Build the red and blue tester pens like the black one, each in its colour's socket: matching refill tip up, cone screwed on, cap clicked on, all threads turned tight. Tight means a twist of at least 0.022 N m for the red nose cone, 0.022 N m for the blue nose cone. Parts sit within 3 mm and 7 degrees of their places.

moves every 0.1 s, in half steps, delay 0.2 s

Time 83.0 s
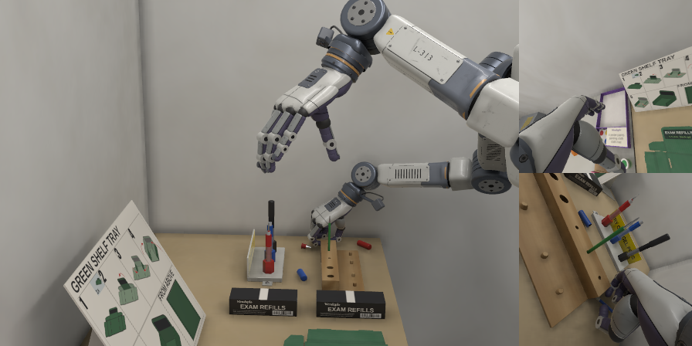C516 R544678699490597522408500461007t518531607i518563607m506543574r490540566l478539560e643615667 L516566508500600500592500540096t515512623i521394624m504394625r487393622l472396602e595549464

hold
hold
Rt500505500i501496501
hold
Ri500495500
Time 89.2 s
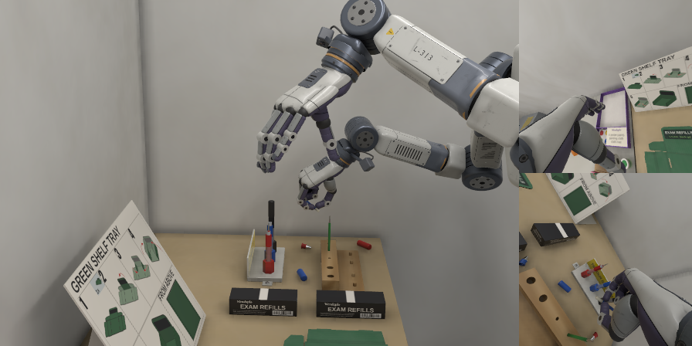C516 R533639661494597524402500478000t518536606i519553608m506544565r490542557l478541552e636614670 L516566508500600500592500540096t515512623i521394624m504394625r487393622l472396602e595549464

R479500429500510500500
R479500429500510500500
R477500430500508500500
R479502429500508500500
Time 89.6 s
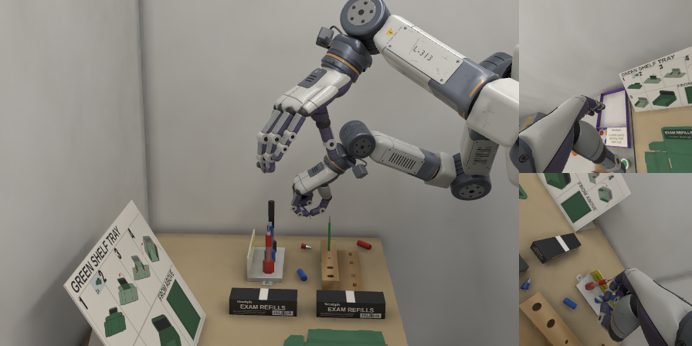C516 R529639648496597524401500485000t518536606i519553608m506544565r490542557l478541552e628619666 L516566508500600500592500540096t515512623i521394624m504394625r487393622l472396602e595549464

R479502429500510500500
R479502429500510500500
R477502430498510501500
R477504430498508501500
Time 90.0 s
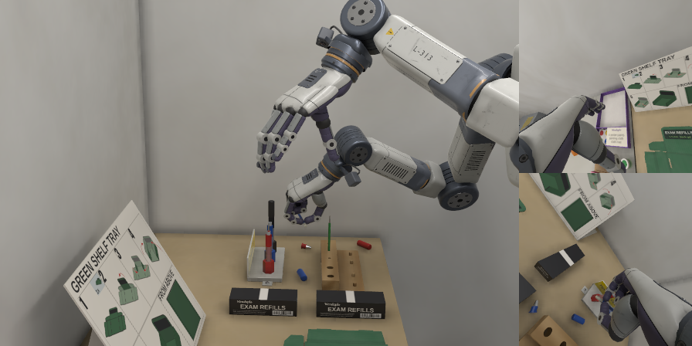C516 R525639635498597525400500490000t518536606i519553608m506544565r490542557l478541552e618624660 L516566508500600500592500540096t515512623i521394624m504394625r487393622l472396602e595549464

R477506430500510500500
R479506429500510500500
R479504429500510500500
R479504429500508500500
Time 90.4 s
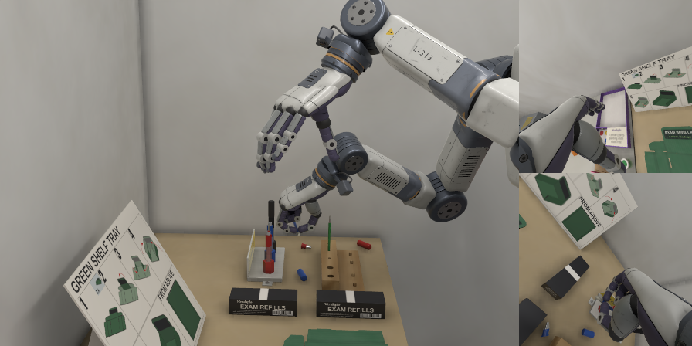C516 R520640622499597524400500497000t518536606i519553608m506544565r490542557l478541552e608628652 L516566508500600500592500540096t515512623i521394624m504394625r487393622l472396602e595549464

R478508432500508500500
R482524437500508500500
R483538447500508500500
R489556464
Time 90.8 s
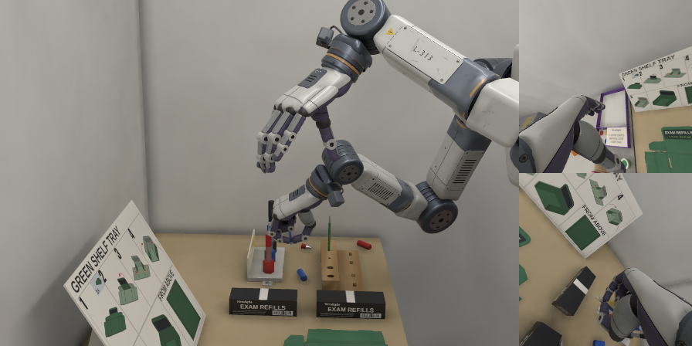C516 R517641608500597524400500503000t518536606i519553608m506544565r490542557l478541552e600631641 L516566508500600500592500540096t515512623i521394624m504394625r487393622l472396602e595549464

R493566481
R501574496
R500572500
R500568500
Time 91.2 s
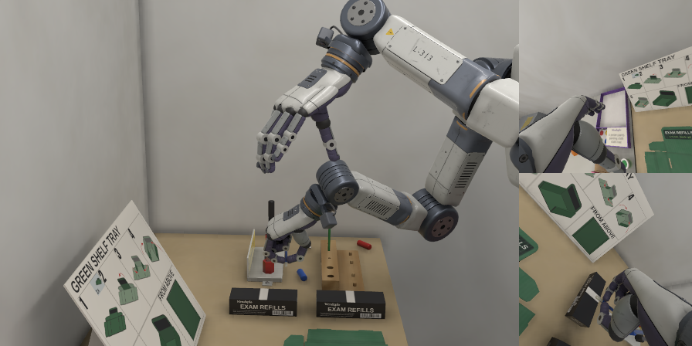C516 R514650600502597525400500506000t518536606i519553608m506544565r490542557l478541552e599633634 L516566507500600500592500540096t515512623i521394624m504394625r487393622l472396602e595549464

R500562500
R500552500
R500542500
R500528500
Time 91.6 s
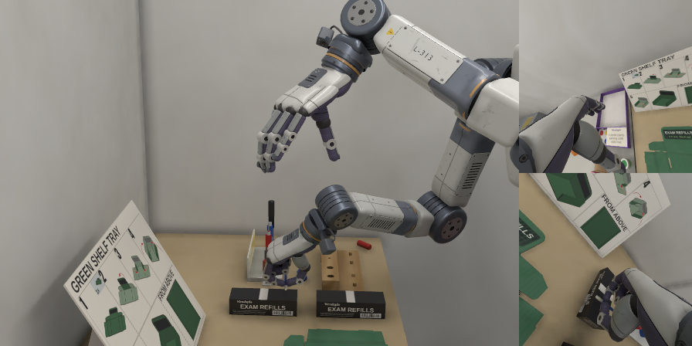C516 R514663600501597525400500506000t518536606i519553608m506544565r490542557l478541552e604634634 L516566508500600500592500540096t515512623i521394624m504394625r487393622l472396602e595549464

R500518500
hold
hold
R500500500
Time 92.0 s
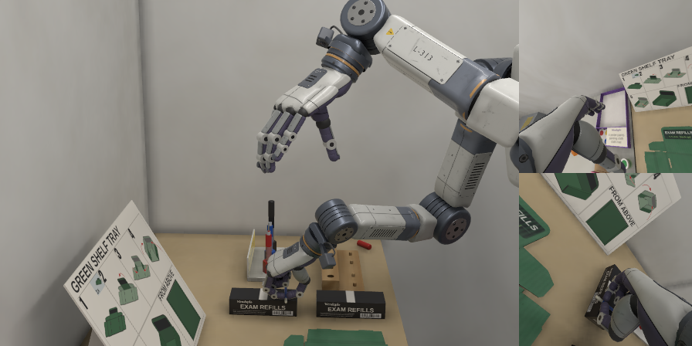C516 R514669600501597525400500506000t518536606i519553608m506544565r490542557l478541552e606634634 L516566508500600500592500540096t515512623i521394624m504394625r487393622l472396602e595549464

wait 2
Rt501502499i500498499
Rt501500500i500499500
Rt500498500i500502500
Rt500495501i500505500
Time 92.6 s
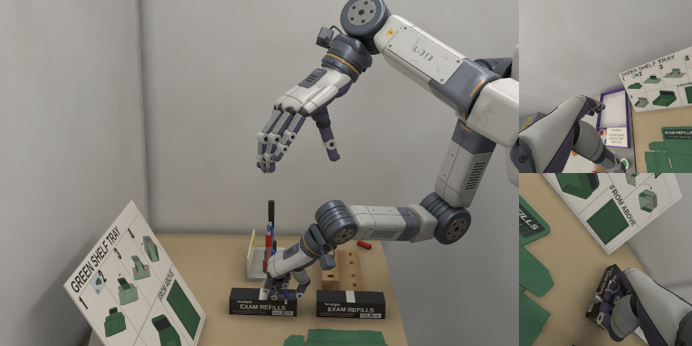C516 R514669600501597524400500506000t518536606i519553608m506544565r490542557l478541552e606634634 L516566508500600500592500540096t515512623i521394624m504394625r487393622l472396602e595549464

Rt499493501i499510500m500500502r500500502l500500502
Rt499497500m500499505r500500503l501498503
Rm500499507r500500504l501497503
Rm500500506r500501503l501499503
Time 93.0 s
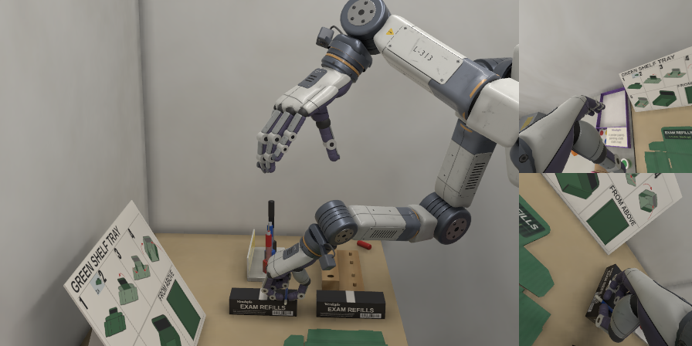C516 R514669600501597524400500506005t518532607i519558608m506544565r490542558l478541552e606634634 L516566508500600500592500540096t515512623i521394624m504394625r487393622l472396602e595549464

Rm500500504r500498504l500500502
Rr500498504l500500502
Rm500500502l500500502
Rr500500502
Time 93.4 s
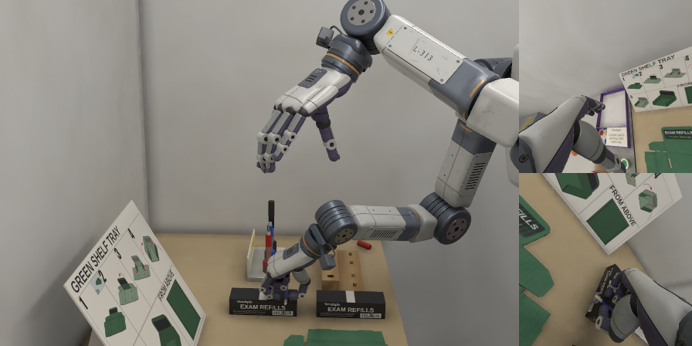C516 R514669600501597524400500506007t517531607i518563608m506544573r490542562l479539556e606634634 L516566508500600500592500540096t515512623i521394624m504394625r487393622l472396602e595549464

Rr500500501l501500502
hold
R500492500
R500482500
R500462500
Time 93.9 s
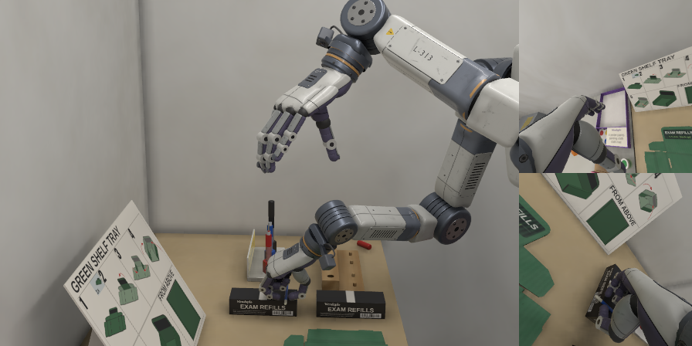C516 R514669600501597524400500506007t517531606i518563608m506544574r490540566l479539559e606634634 L516566508500600500592500540096t515512623i521394624m504394625r487393622l472396602e595549464

R500446500
R500420500
R500406500e464492500
R500394500e457490498
